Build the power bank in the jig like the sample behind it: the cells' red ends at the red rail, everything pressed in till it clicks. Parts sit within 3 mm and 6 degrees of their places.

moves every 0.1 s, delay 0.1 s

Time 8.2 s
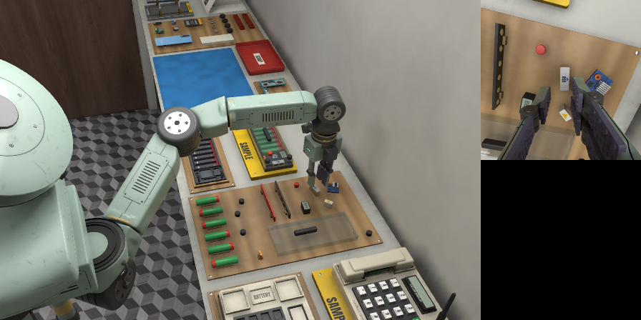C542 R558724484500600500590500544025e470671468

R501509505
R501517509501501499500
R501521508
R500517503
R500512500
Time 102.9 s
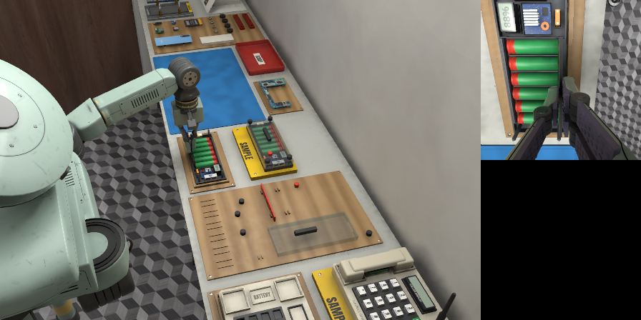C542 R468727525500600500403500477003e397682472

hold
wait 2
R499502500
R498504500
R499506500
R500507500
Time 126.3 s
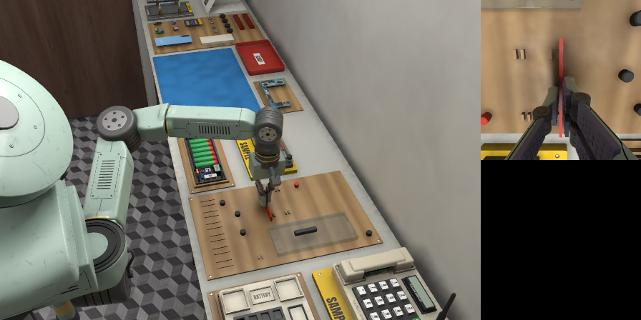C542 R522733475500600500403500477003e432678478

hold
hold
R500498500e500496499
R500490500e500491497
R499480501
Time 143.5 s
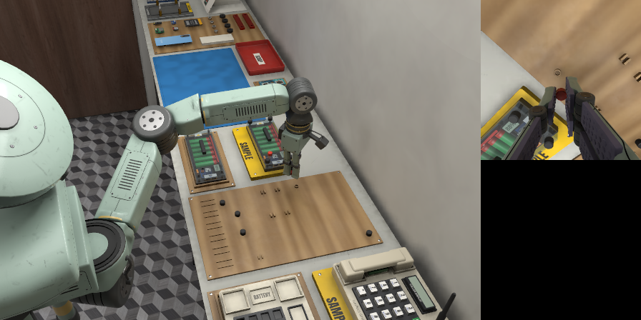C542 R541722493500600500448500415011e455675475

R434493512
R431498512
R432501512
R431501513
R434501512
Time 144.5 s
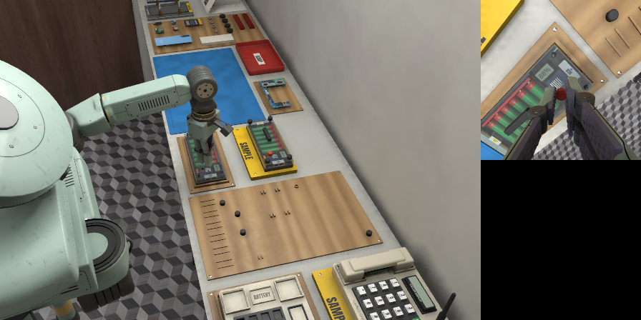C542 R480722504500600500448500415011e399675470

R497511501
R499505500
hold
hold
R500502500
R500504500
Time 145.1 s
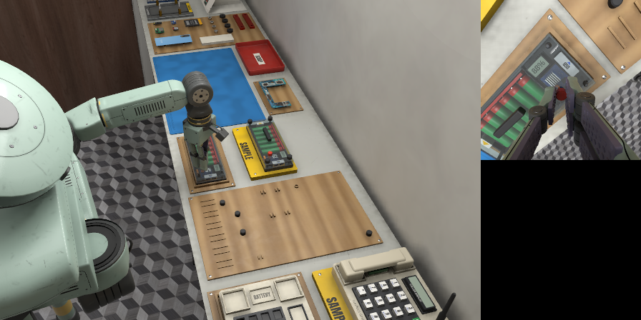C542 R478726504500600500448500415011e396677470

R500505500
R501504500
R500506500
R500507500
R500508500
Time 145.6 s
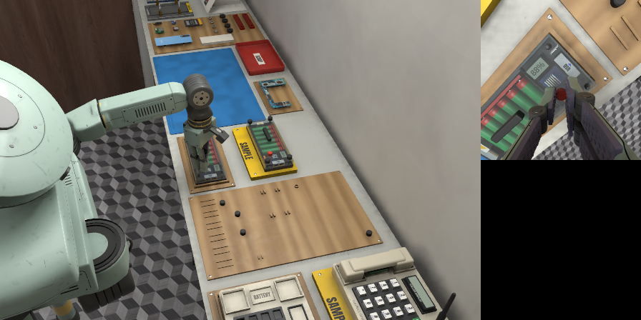C542 R478728504500600500448500415011e396678470

R500511500
R500511500
hold
hold
R500507500
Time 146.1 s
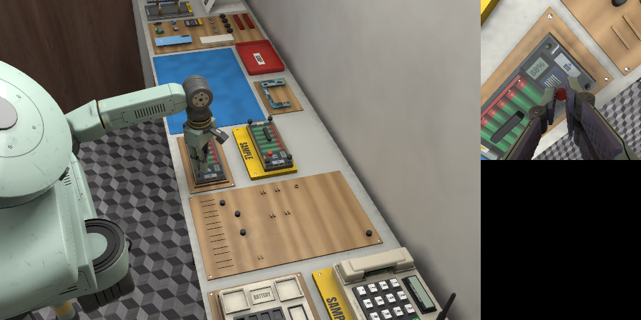C542 R478728504500600501448501415011e396678470

R500503500
R500501500
R500500500500500500510
R500500500500500500509
hold
hold
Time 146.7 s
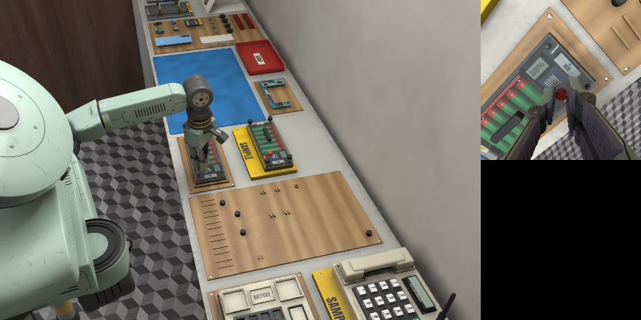C542 R478728504500600500448500415016e396678470

R500498499
R501488499
R503478496500499500500
R511476483500494500500
R521480467500488500507e510479496
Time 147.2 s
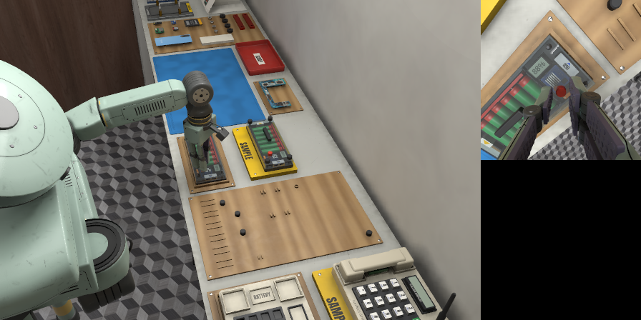C542 R479724504500600500448500414020e396676470

R530488454500480500500e515482499
R534495447500473500500e519492505
R536501445499467500500e523497508
R534504447499465500500e526499509
R529510455499468500500e525502509
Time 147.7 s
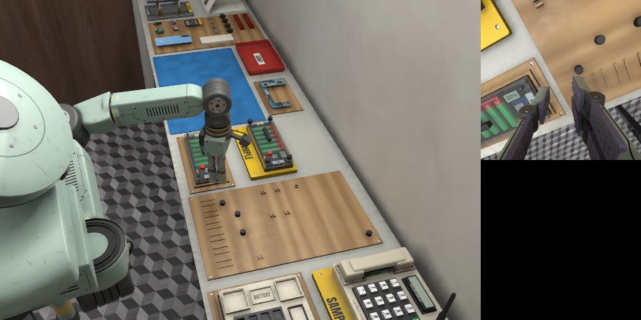C542 R493719481500600500484500401027e404669470

R523515465500475499500e522511511
R514520478500483499500e514515510
R507519490499491499500e506511506
R502513497499496500500e502504502
Re500502501
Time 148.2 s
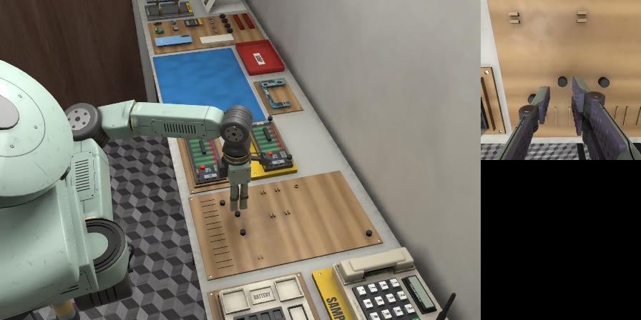C542 R503726465500600500523500403027e414673474

hold
hold
R500507500
R501515499
R501518499
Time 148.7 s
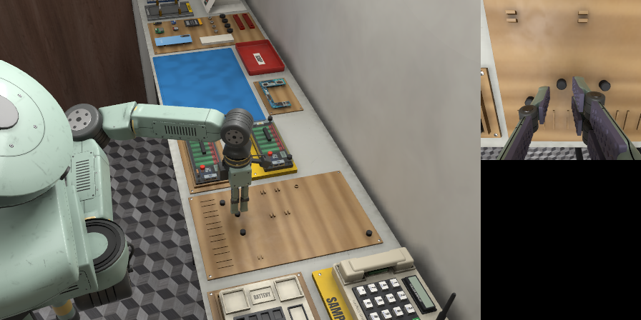C542 R503728465500600500523500403027e414674475

R500516500
R500511501
R500507500500500500473
hold
R500501500
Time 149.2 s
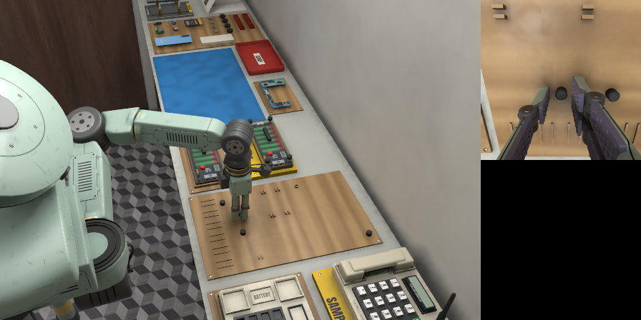C542 R503735465500600500523500403026e414677476

hold
hold
hold
hold
hold
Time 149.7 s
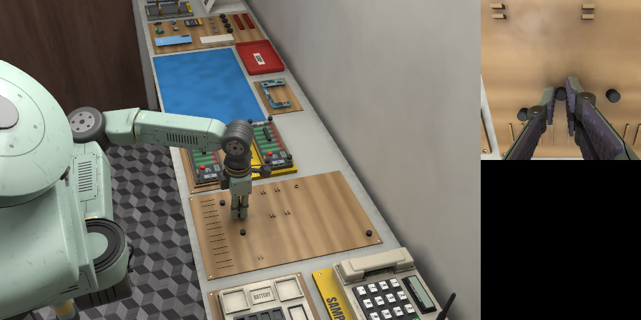C542 R503735465500600500523500403012e414677476

R500498500
R500489500
R499479502
R495469509
R490465521
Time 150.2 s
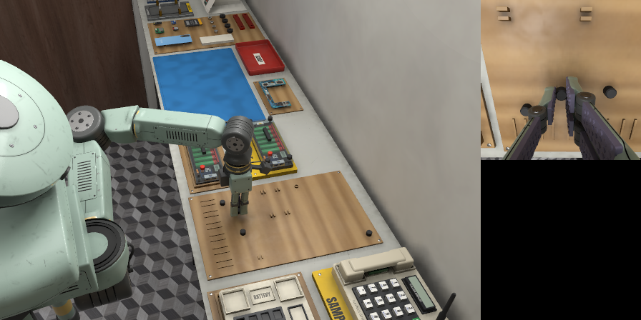C542 R503731465500600500523500403012e414675475

R481472538
R474485552
R469494562500500500500
R468499563
R468501563
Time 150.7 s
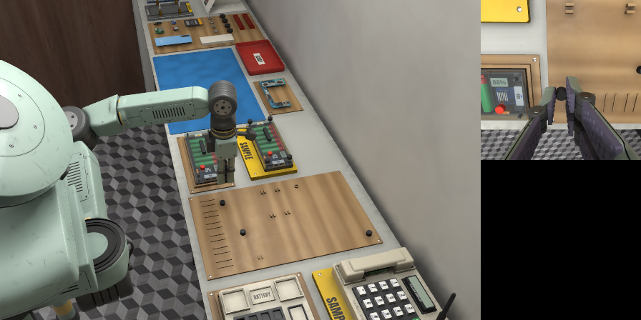C542 R493719486500600499523499403012e405674473

R468501563
R468501563
R468501563
R469501563
R470502561
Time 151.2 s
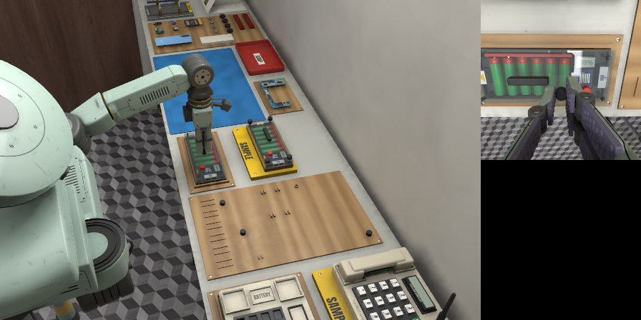C542 R477719518500600499523499403012e402679473

R475505552
R479508542
R487512529
R493514516
R498510507
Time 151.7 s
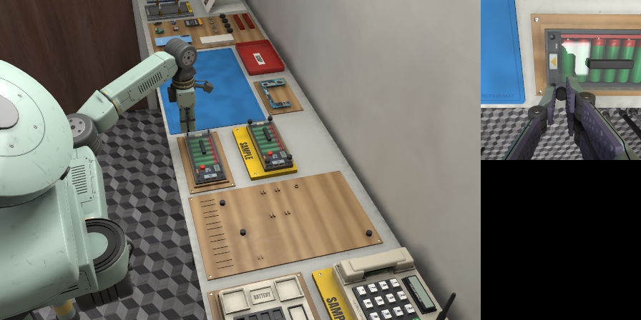C542 R465722542500600499524499403012e407681476

hold
hold
hold
R501503501
R501505501
R500507501
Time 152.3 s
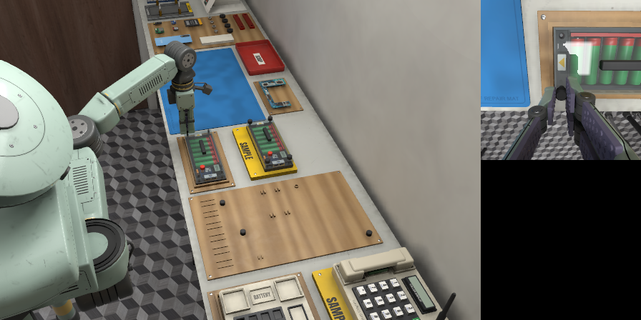C542 R464725544500600500523500403012e408683476

R500507501
R500507500
R500509500
R500509500
R500512500
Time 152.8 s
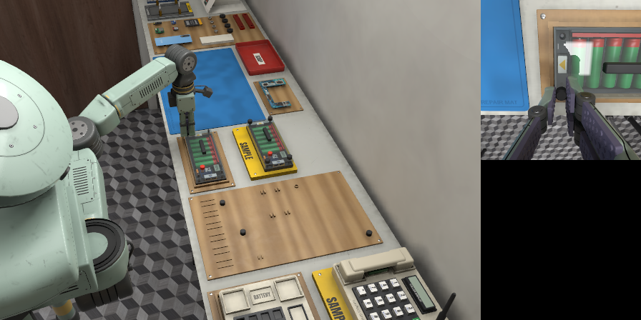C542 R464728544500600500523500403012e407684476

hold
hold
R500507501
R500504501
R500502501
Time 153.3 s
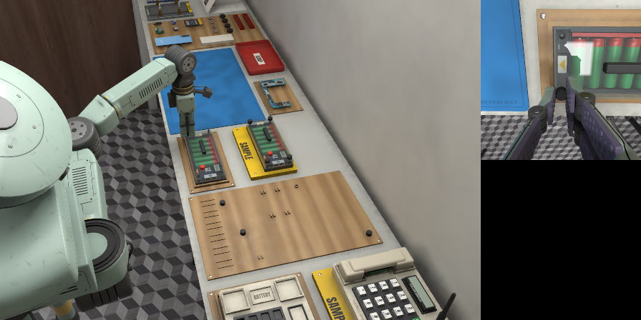C542 R464728544500600500523500403012e407684476

R500501500500500500510
R500500500500500500509
hold
hold
R501498500
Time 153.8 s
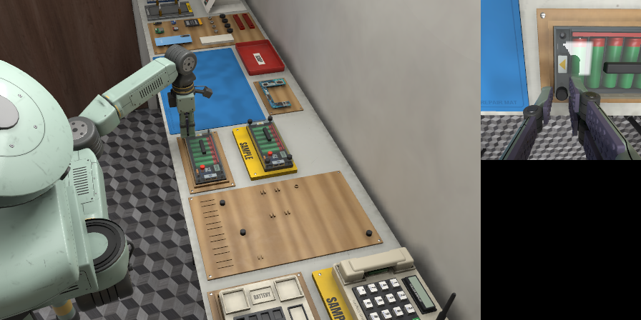C542 R464728544500600500523500403021e407684476

R501489499
R502478495
R509476480500498500500
R517482463500496500506
R523490449500494500500
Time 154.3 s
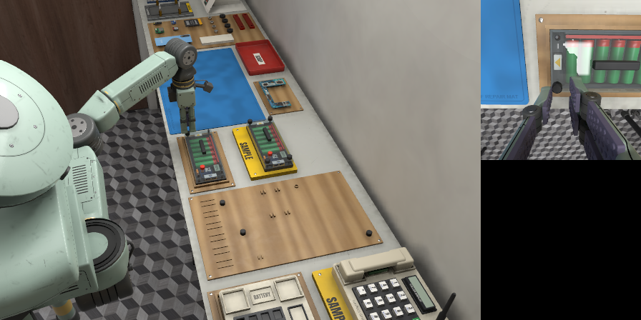C542 R466721541500600500524500403021e407681475

R526495441500491500500
R528499437499488500500
R528500437499486500500
R528500437499483499500
R529500436499480499500
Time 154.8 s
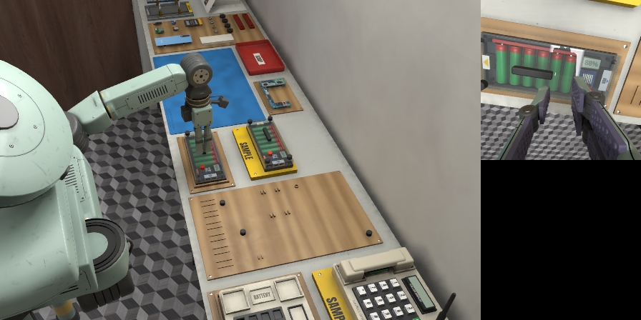C542 R479718512500600501540501408027e400676471

R529500436499478500500
R529500437499478500500
R530500435499479500500e517494504
R528500437499481499500e522501508
R528502439498484499500e526501509
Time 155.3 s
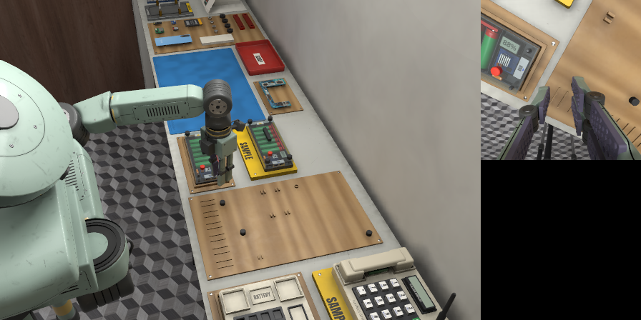C542 R493718480499600501570501429027e404669470

R527504441499487499500e530503510
R523509448499490500500e530503509
R518515460499492500500e525502506
R512519475499495500500e517509507
R506519488e510520510
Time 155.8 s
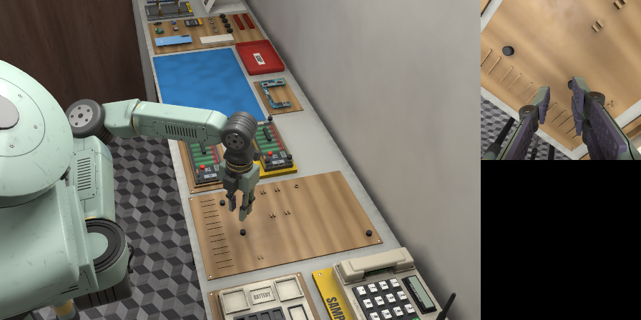C542 R505722452500600501584501446027e418669474

R502513497499499499500e504519508
R500506499
hold
hold
R501507500
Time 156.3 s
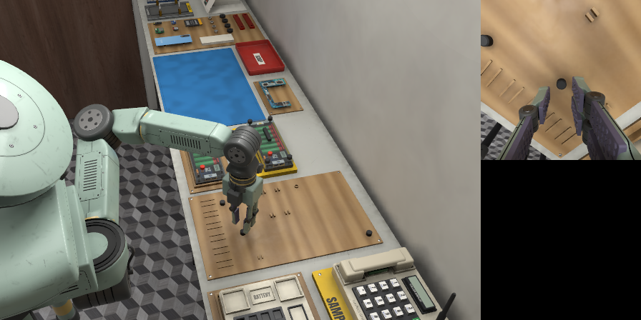C542 R506727449500600500585500448027e420675477

R501514500
R500518500
R500517500
R500512500
R500507500500500500473
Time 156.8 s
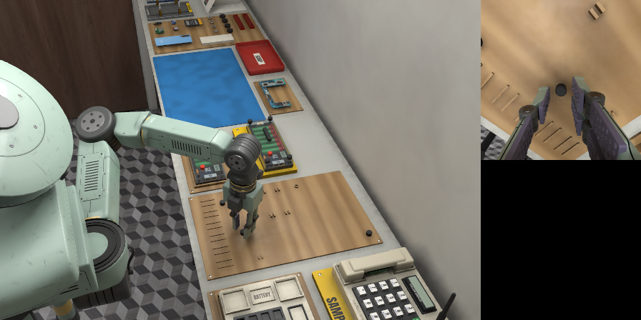C542 R507733449500600500585500448027e421678478

hold
hold
hold
hold
hold
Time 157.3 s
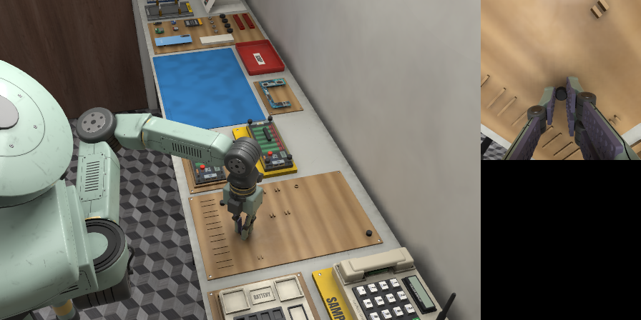C542 R507735449500600500585500448013e421678478

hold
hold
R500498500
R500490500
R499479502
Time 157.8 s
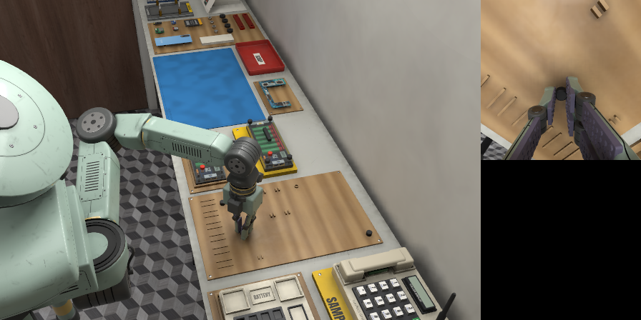C542 R507735449500600500585500448012e421678478

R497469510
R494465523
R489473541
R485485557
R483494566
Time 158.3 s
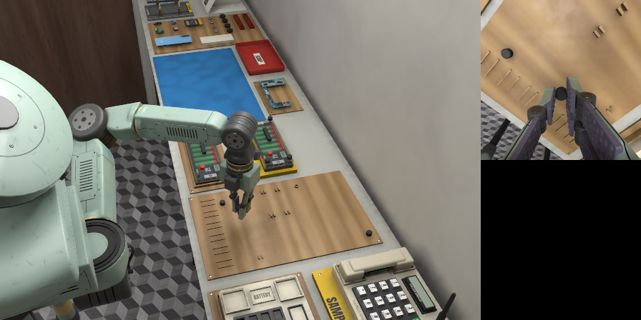C542 R504721458500600500585499448013e416674476

R482499568
R482501569e490512501
R482501569e495511502
R482501569e497497498
R482501569e503490498
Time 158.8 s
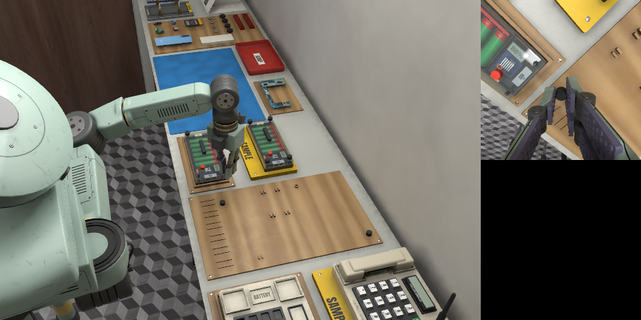C542 R495720492500600499585499448012e409680476

R481500569
R482501569
R482502569
R484502564
R486504556
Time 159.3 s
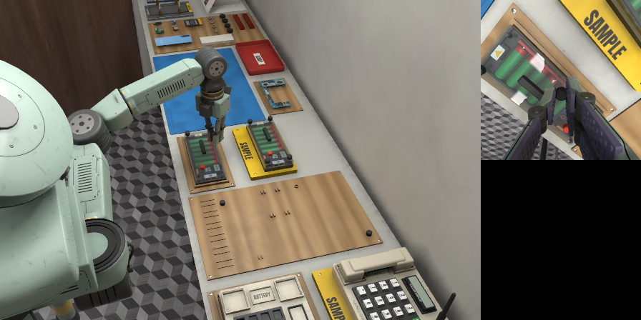C542 R486720527501600498585498448012e414679477

R489507546
R493512531
R496514518
R499511508
hold
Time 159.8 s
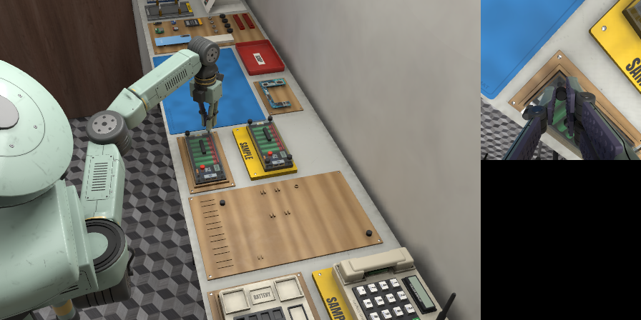C542 R481724547500600499585499448012e425682479

hold
hold
R500502500
R500504500
R500506500
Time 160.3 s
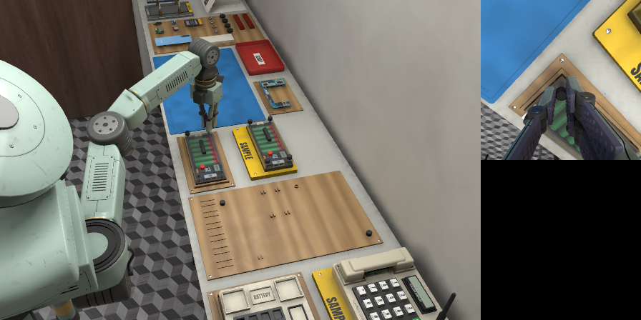C542 R481725548500600500585500448012e425683479

R500507500
R500507500
R500508500
R500509500
R500512500
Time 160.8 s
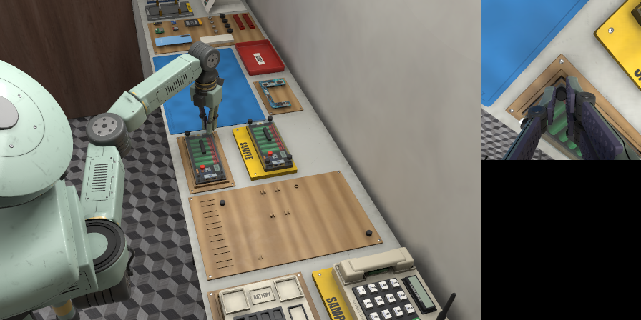C542 R481728548500600500585500448012e424684480

hold
hold
hold
R500507501
R500504501
R500502501
